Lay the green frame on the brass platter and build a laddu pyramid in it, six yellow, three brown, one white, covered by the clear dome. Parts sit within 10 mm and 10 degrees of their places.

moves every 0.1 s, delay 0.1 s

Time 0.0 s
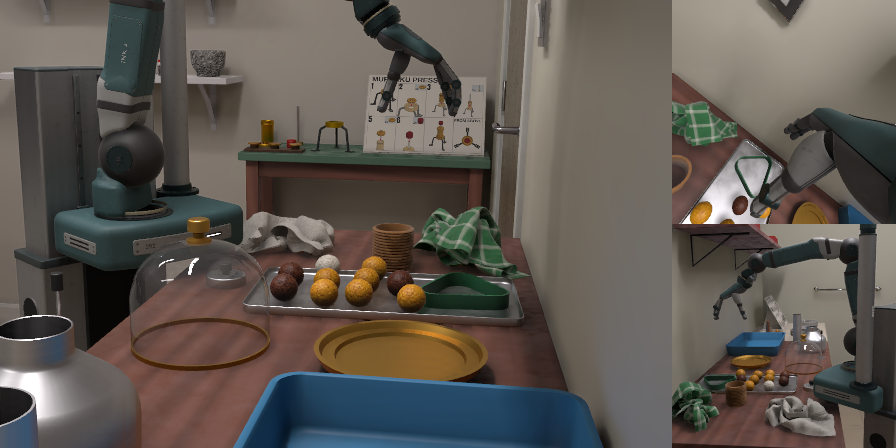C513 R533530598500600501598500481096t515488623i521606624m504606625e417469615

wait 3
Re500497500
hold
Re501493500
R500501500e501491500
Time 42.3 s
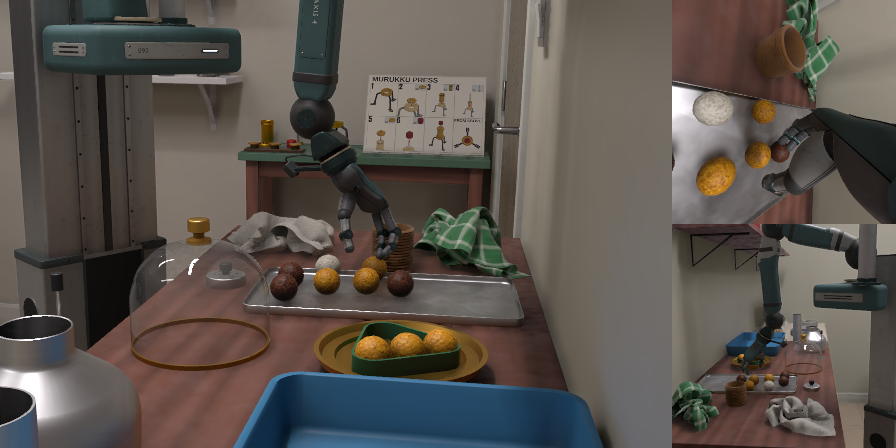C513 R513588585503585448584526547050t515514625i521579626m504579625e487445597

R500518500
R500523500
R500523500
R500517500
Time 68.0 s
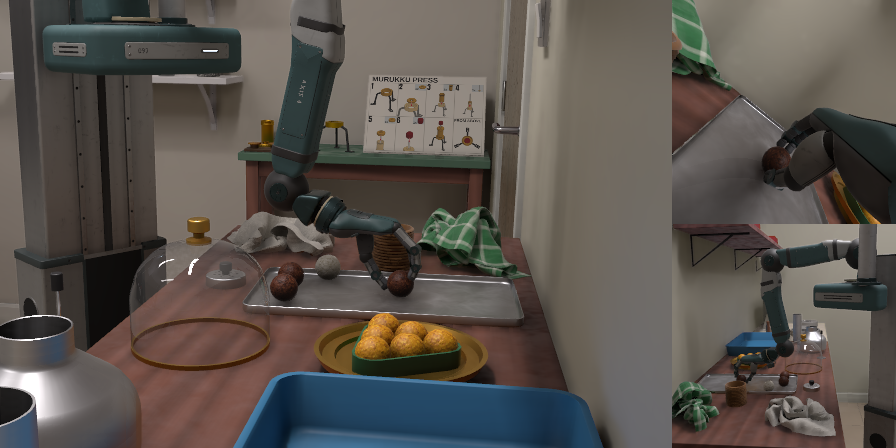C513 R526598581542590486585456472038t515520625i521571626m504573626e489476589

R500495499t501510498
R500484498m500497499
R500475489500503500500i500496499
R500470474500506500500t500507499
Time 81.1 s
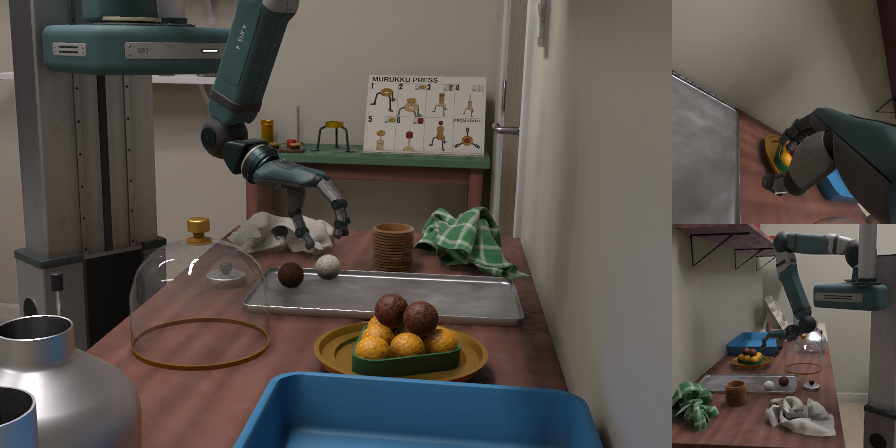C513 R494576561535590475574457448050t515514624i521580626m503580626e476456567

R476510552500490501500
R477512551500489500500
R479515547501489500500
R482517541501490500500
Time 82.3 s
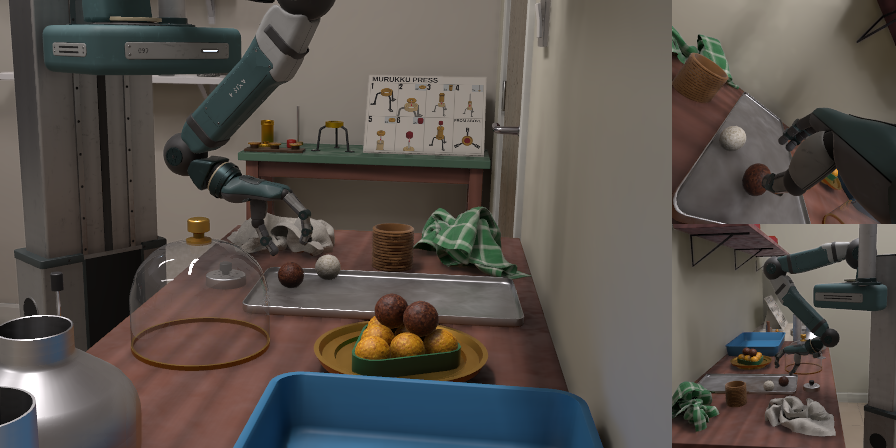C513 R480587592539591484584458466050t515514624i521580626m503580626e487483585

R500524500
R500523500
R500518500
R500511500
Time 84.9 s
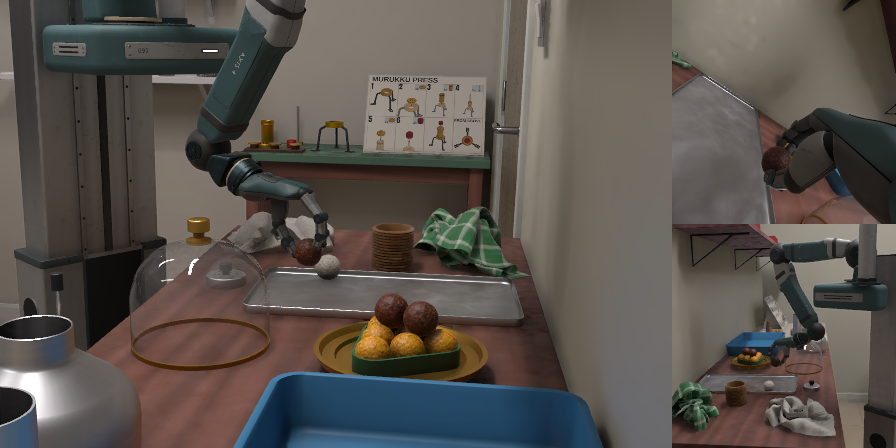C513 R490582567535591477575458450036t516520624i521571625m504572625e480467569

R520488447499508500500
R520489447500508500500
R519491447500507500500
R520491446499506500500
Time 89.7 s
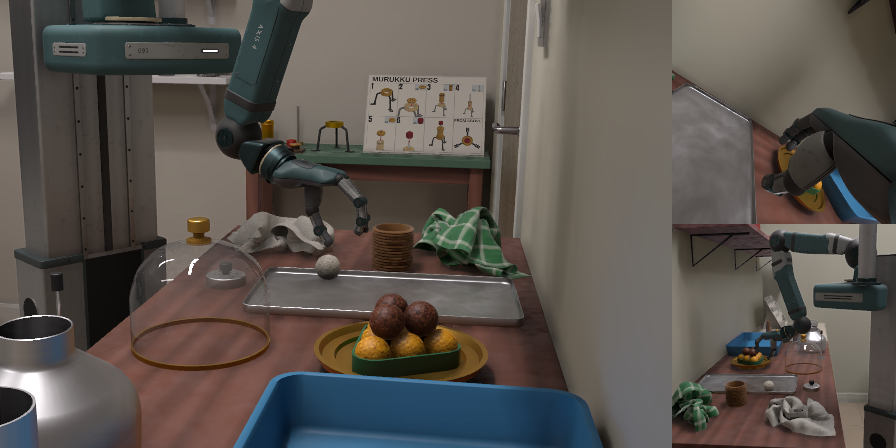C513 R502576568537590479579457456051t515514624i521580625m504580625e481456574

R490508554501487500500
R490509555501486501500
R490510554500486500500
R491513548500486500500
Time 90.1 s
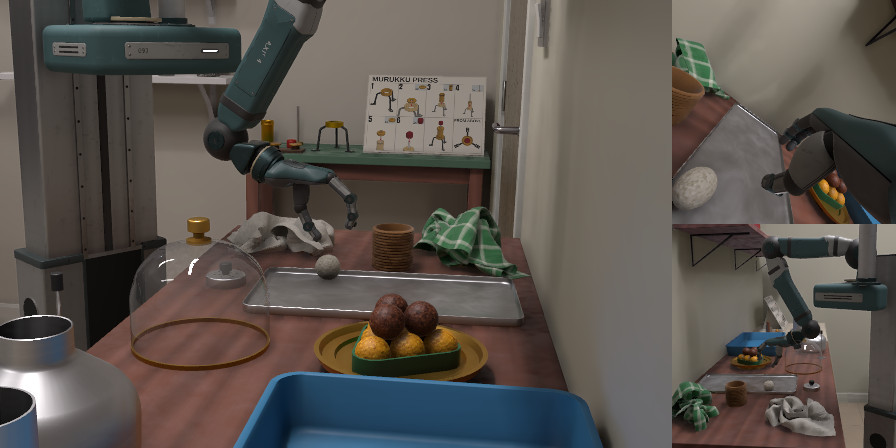C513 R498580590540591486586458471051t515514624i521580625m504580625e488464587

R493515540501488500500
R496515526501492500500
R498513513
R499508505
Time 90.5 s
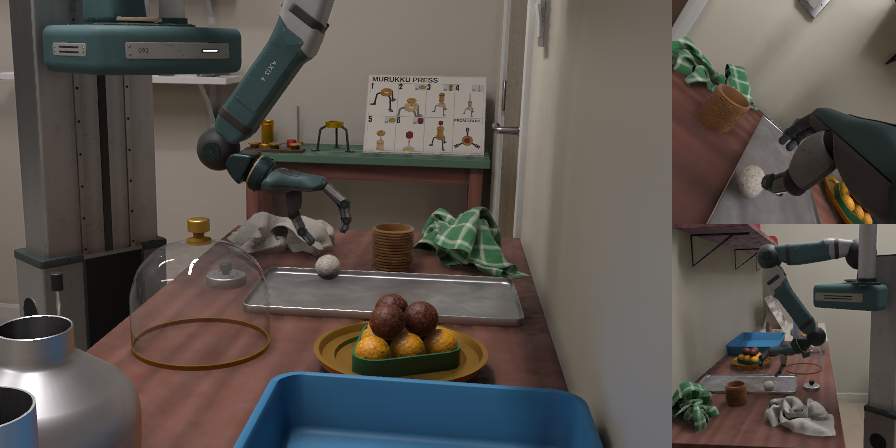C513 R496585603541591492589458483051t515514624i521580625m504580625e492473600

R500503502500499500500
hold
hold
R500509499
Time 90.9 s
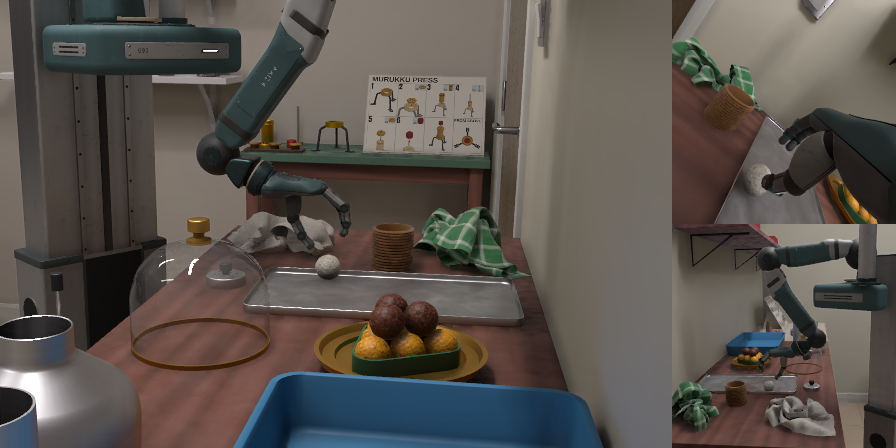C513 R496587605542591492589458484051t515514624i521580625m504580625e492475601

R500518499
R500524500
R500523500
R499518500
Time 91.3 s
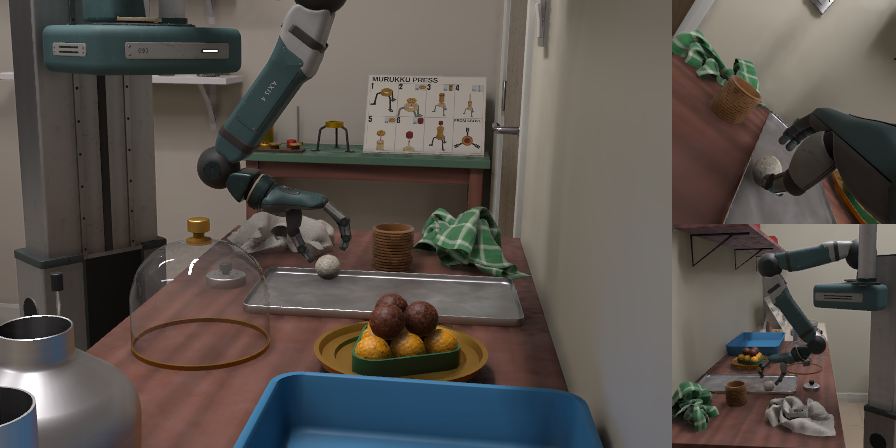C513 R496594605542591493589458484051t515514624i521580625m504580625e492481601

R499511499
R500505499
hold
hold
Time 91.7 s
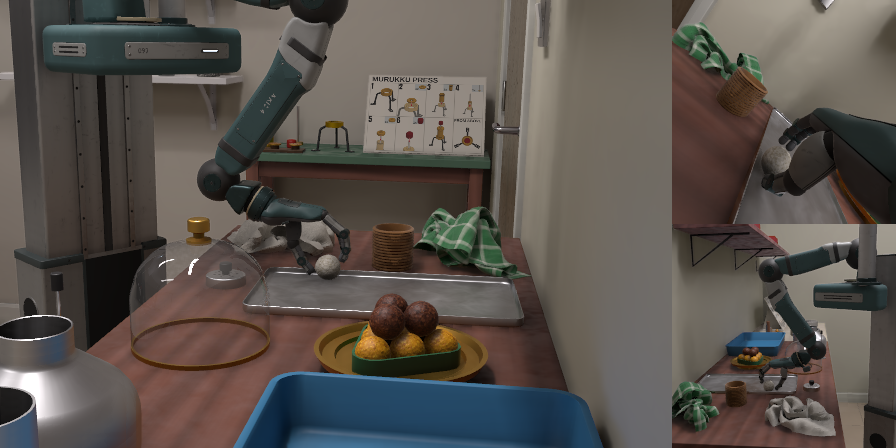C513 R496598604542591492589458484051t515514624i521580625m504580625e491486601

hold
Rt500505500i500496500m500495500
hold
Rt500505500i500496500
Rt500504500i500496500m500496500
Rt500504500i500496500m500496500
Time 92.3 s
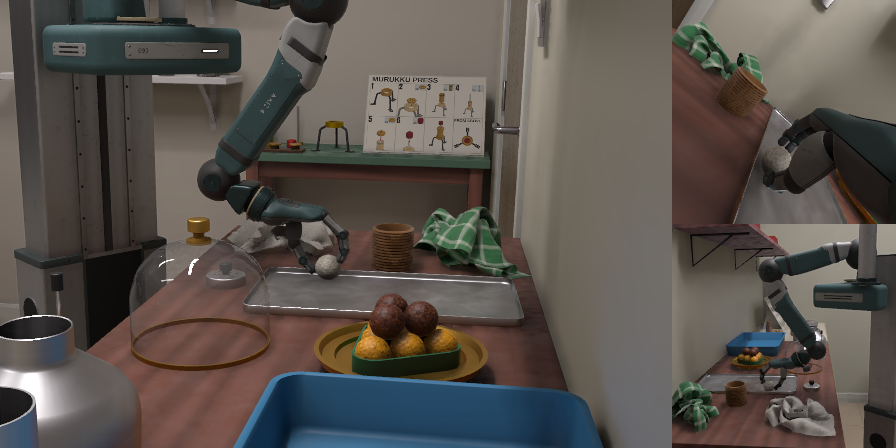C513 R496598604542591492589458484042t515518624i521576625m504575625e491486601

Rt500504500i500496500m500496500
Rt500501500i500501500m501500500
Rt500504499i500499500m501500500
Rt500508498i500497499m500499499
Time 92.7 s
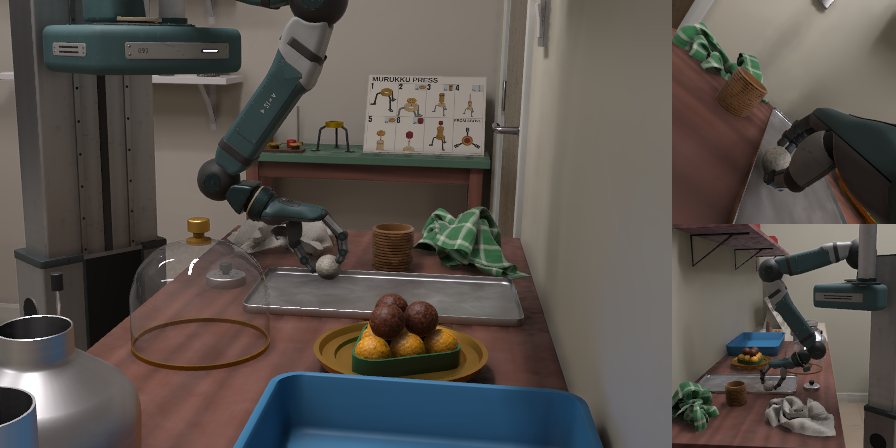C513 R496598604542591492589458484039t515520625i521574625m504573625e491486601

Ri500496499m500498499
R500495500t500507499i500495499m500496499
R500485499
R502476491500503500500
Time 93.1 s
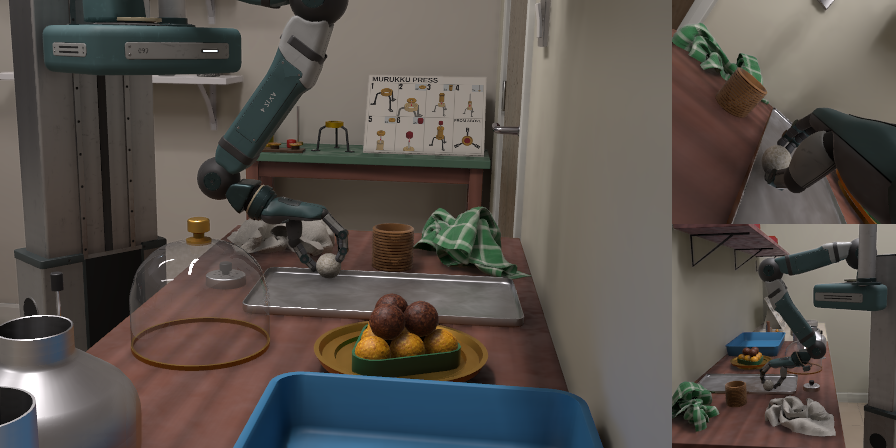C513 R496597604542591492589458484036t515522624i521573625m504573625e491485601

R506471477500507500500t501507499
R509471465500510500500
R511474456500512500500
R511478452500513499500
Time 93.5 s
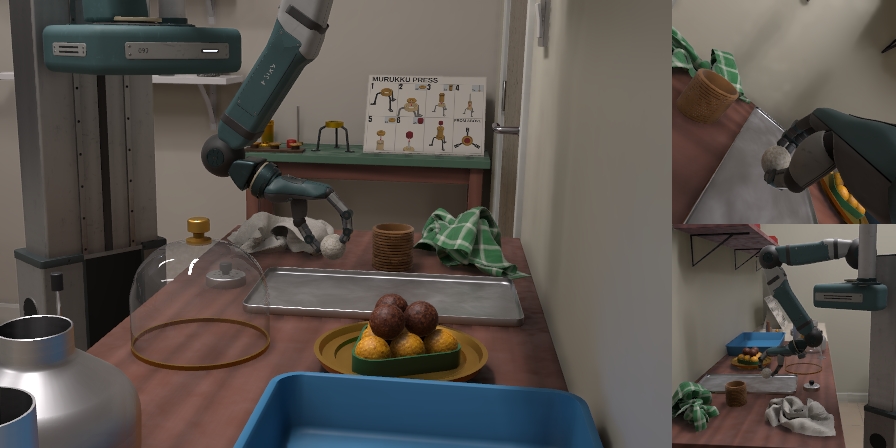C513 R498586594540591488587458475036t516521624i521573625m504572625e491473594

R512480449500513499500
R512482448500512500500
R512484448500511500500
R512485448499511500500
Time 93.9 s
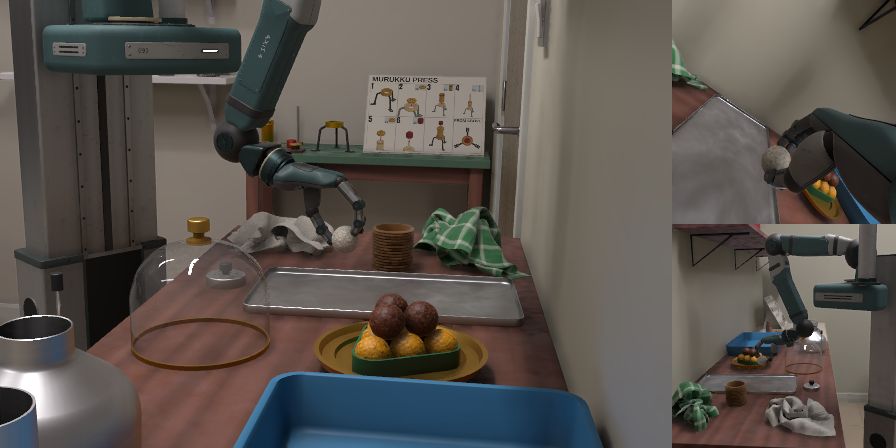C513 R503578574538591481581458459036t516521624i521573625m504572625e485460580

R512485447499510499500
R512486447499510500500
R512486447500509500500
R512487447500508500500
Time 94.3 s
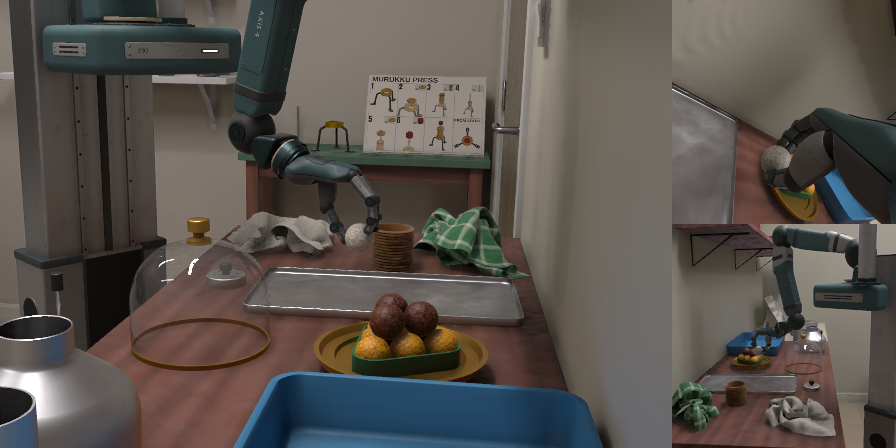C513 R508572552535590476574457449036t516521624i521573625m504572625e477450571

R512488447499508499500
R512489447499507499500
R512490447500507500500
R512491446500507500500
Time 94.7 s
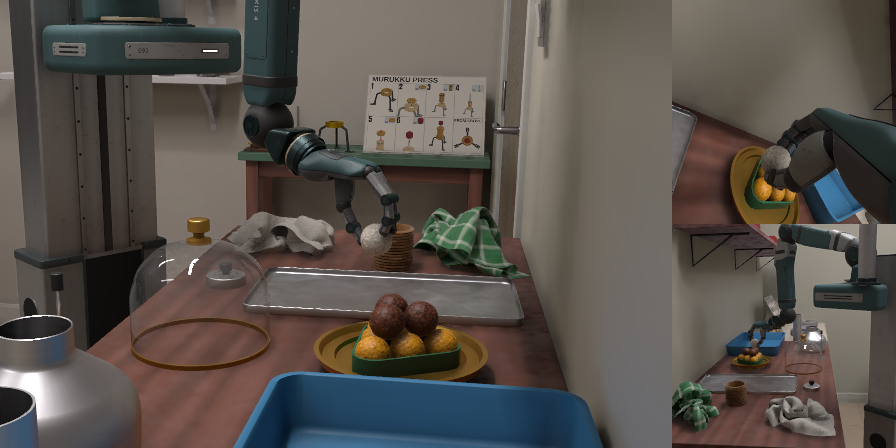C513 R513568533534590472569456442036t516521624i521573625m504572625e471445564

R511492446499506500500
R511496450499505500500
R510502457500504500500
R506508469500503500500
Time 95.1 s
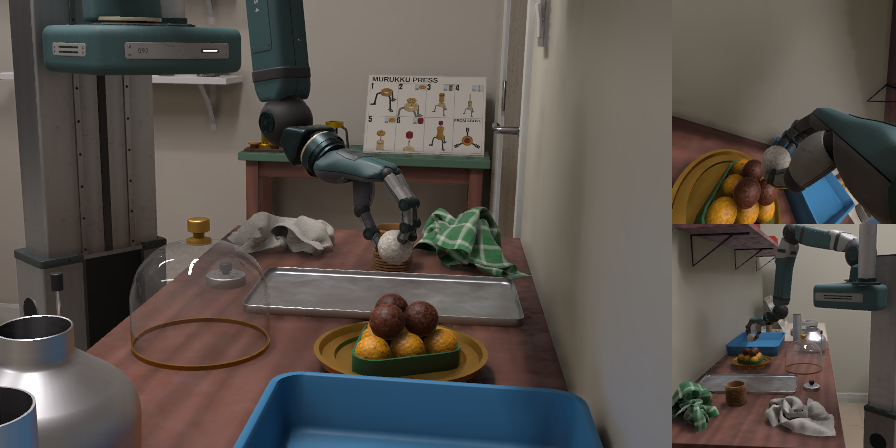C513 R519565510531590469563456436036t516521624i521573625m504572625e466445559

R502512485
R500510496
R499505500
hold
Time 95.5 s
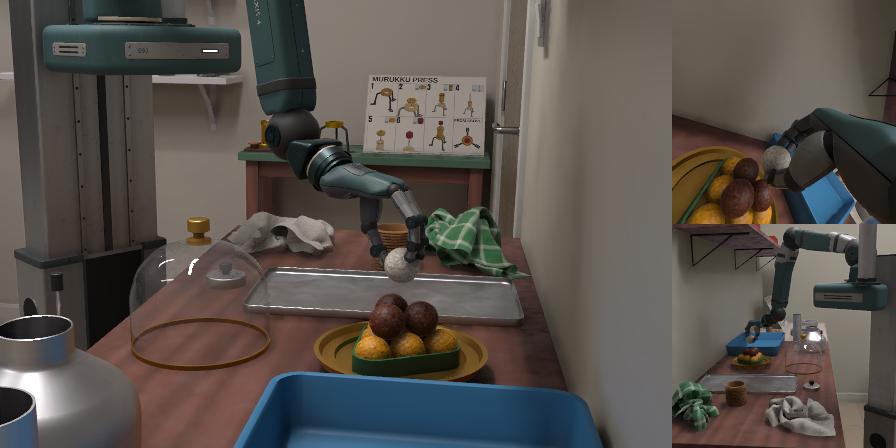C513 R520569504530590468562457435036t516521624i521573625m504572625e465450556

hold
hold
R500507499
R499513499
R499515499
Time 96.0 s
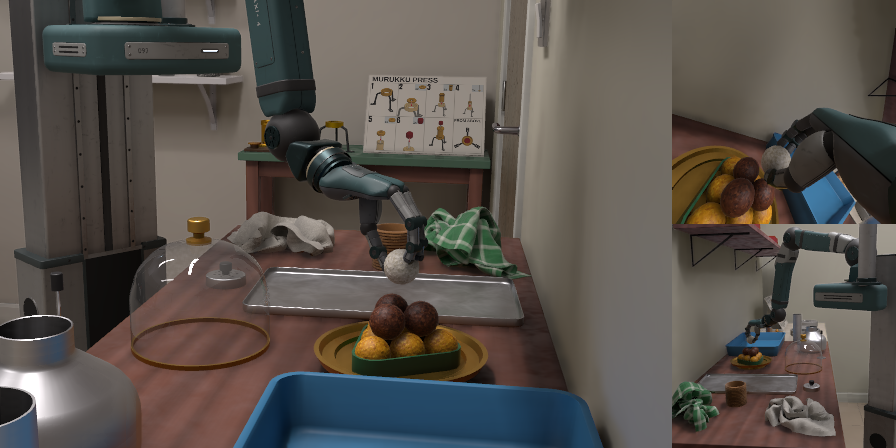C513 R520570504530590468562456435036t516521624i521573625m504572625e465451556

R499514499500500499500
R500510500
R500506500500500500500
R500502500
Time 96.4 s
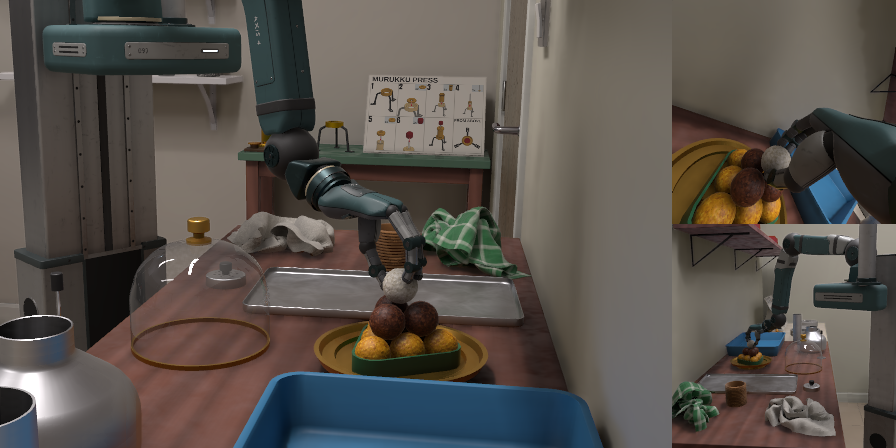C513 R520576503530590468561456434036t516521624i521573625m504572625e466457555

hold
R500500500
hold
R500500500t500505499i500497500m500498500
R500500500t500502500i500499500m500499500
R500501500t500499500i500501500m500501500
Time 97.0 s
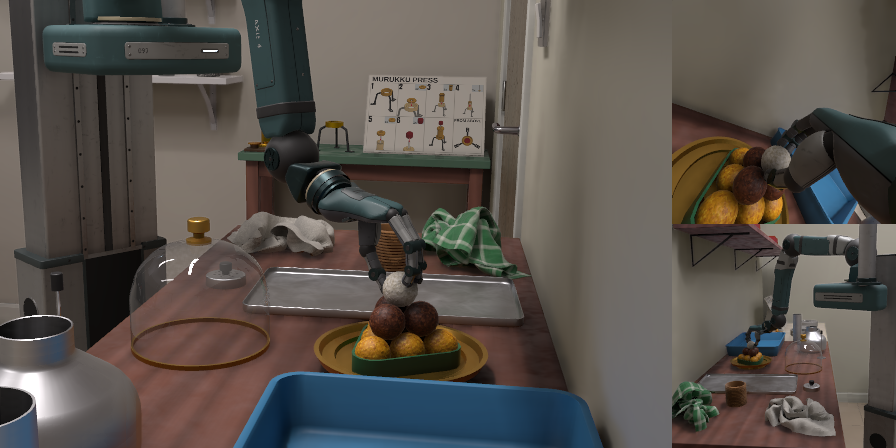C513 R520577503530590468562456434036t516521624i521573625m504572625e466458555

R500500500t500497500i500503500m500503500
R500497500t500496500i500504500m500505500
R499489500
R497479501t500497500
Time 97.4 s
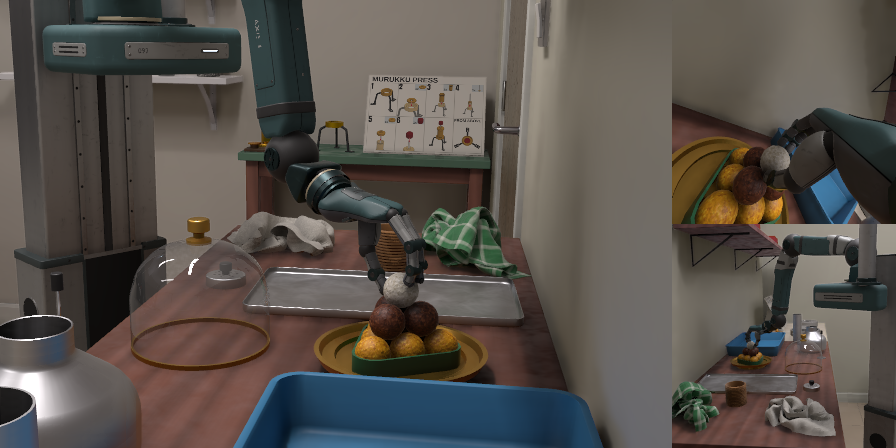C513 R520577503530590468562456434042t515519624i521575625m504575625e466457555

R486472504502502499500
R473469508504504499500i500501500m500501500
R461472511507507498500
R455476513510510498500
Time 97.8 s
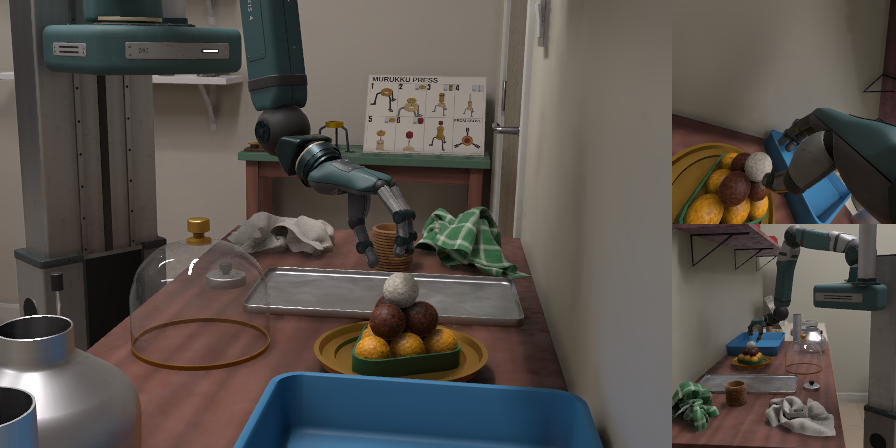C513 R514566505530590469559457432046t515516624i522577625m504578625e463446556

R455482512513512497500
R457485511514513496500
R460489511513513496500
R461490510513513497500
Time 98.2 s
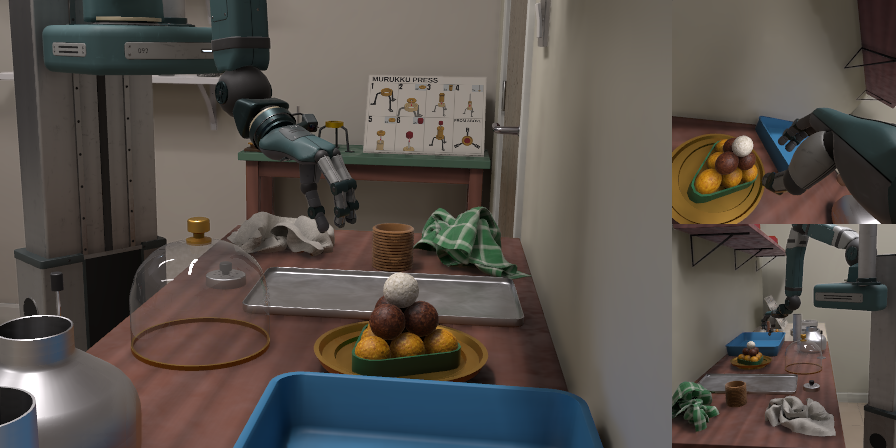C513 R497558511530593479545467417047t515516624i522578625m504578625e455433556

R462492510513514497500
R463493510513514496500
R462494510512515496500
R461494510511515497500
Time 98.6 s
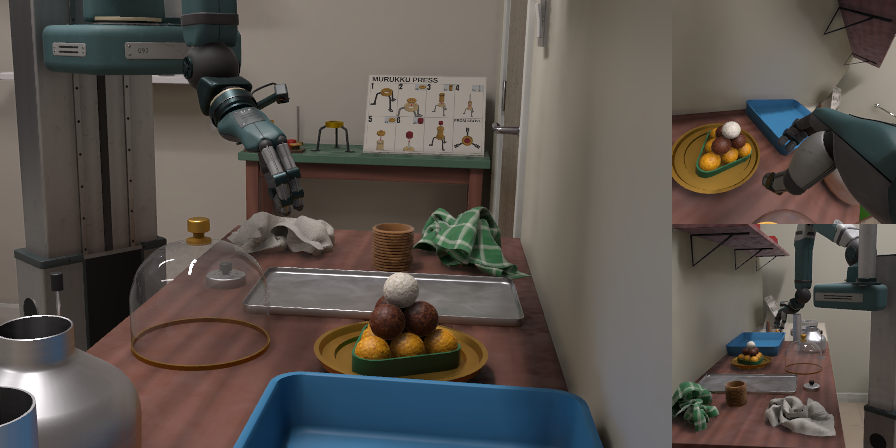C513 R482555516532594490527481405047t515516624i522578625m504578625e447424557

R459496511510515497500
R457497512509515497500
R456500512508515497500
R458503511506514498500
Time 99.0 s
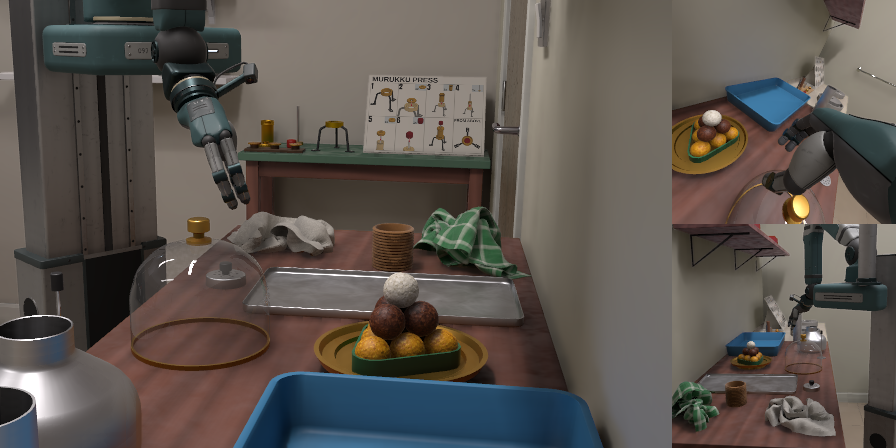C513 R465553521536593497505494400047t515516624i522578625m504578625e439419557

R469508508503509499500
R482512505501505500500
R493509502
hold
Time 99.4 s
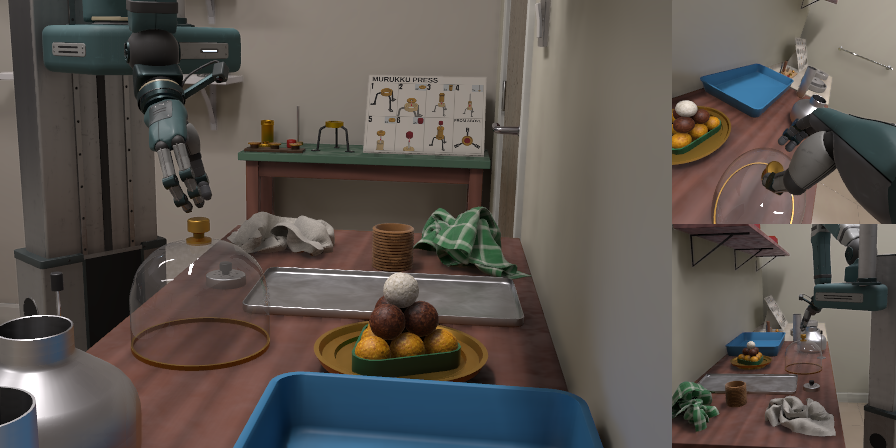C513 R453555524538593496491500400047t515516624i522578625m504578625e433420554

hold
hold
R499506499
R500513499
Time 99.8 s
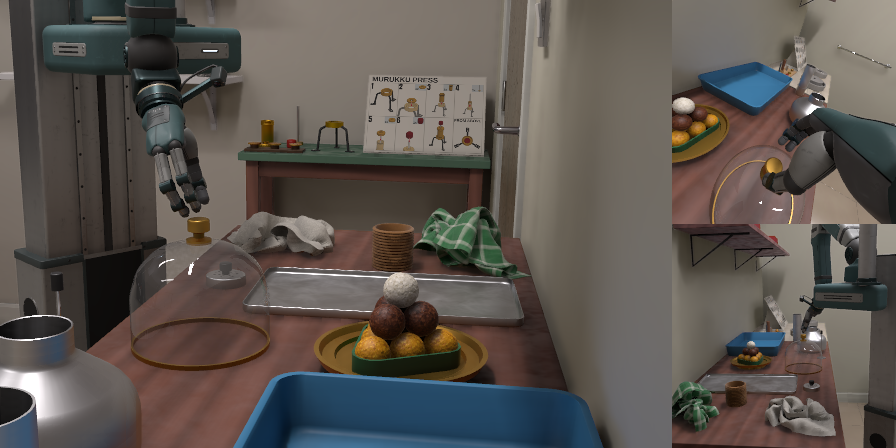C513 R452556525538593496490500400047t515516624i522578625m504578625e433421553

R500517500
R500516500
R500513500
R500508500
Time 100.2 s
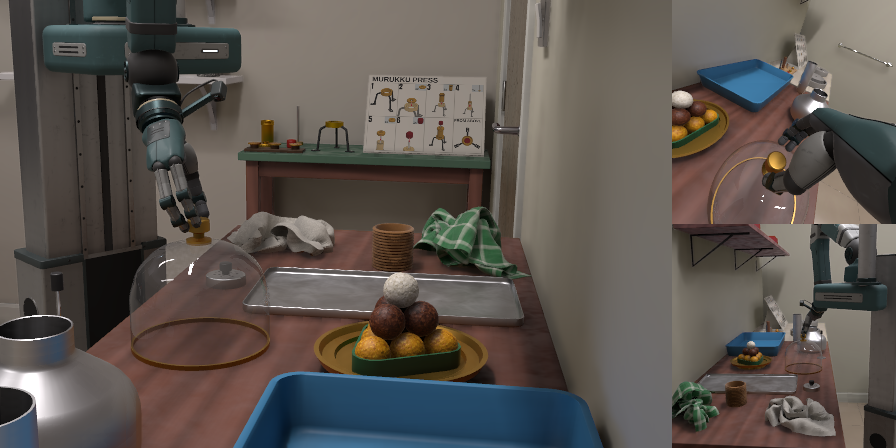C513 R452562524537593496490500400047t515516624i522578625m504578625e434427549

R500503500
hold
hold
R500500500t500505500i500496500m500495500
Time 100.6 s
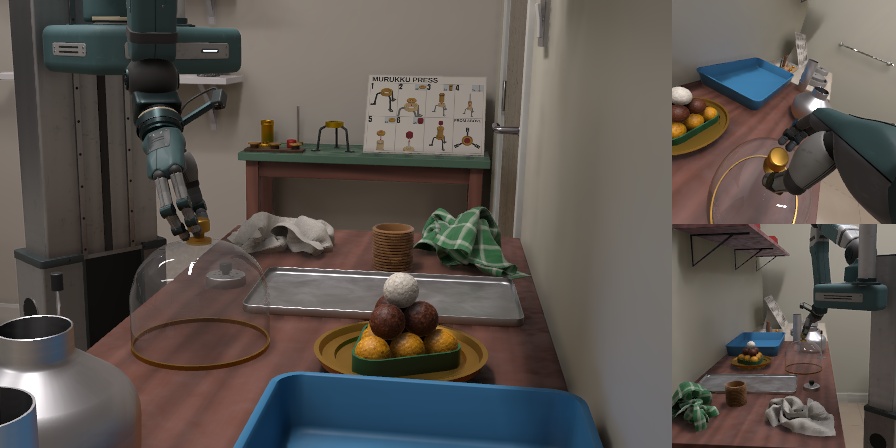C513 R452564524537593496490500400047t515516624i522578625m504578625e435429548

hold
Rt500505500i500496500m500495500
Rt500504500i500496500m500495500
Rt500504500i500496500m500495500
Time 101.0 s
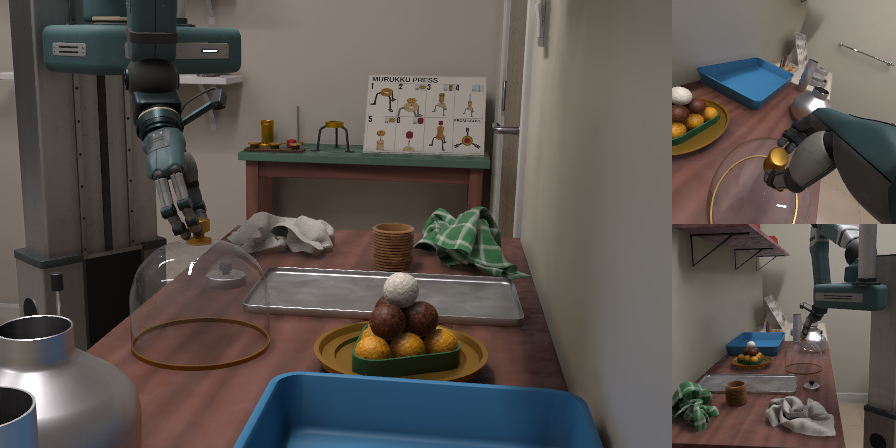C513 R452564524537593496490500400038t516521624i521574625m504573625e435429548

Ri500496500m500495500
Rt500504500i500496500m500495500
Rt499504500i500497500m500495500
Rt499501500i500496500m500495500
